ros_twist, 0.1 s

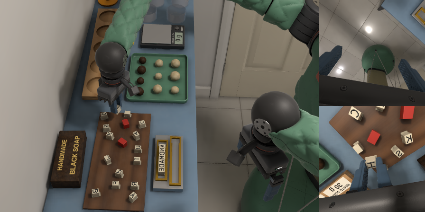R 793 -218 66, 1 0 -100, 76 66 1, 17. L 594 240 251, 0 0 -100, 0 -100 0, 110. Camera 974 611 1038, -24 -61 -76, -93 36 1

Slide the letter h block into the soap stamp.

right_twist: {linear: {x: -0.090, y: 0.143, z: 0.030}, angular: {x: 0.01, y: 0.03, z: -1.04}}
right_gripper: {position: 0.000}
left_twist: {linear: {x: 0.001, y: -0.001, z: 0.000}, angular: {x: 0.00, y: 0.00, z: 0.00}}
left_gripper: {position: 0.110}
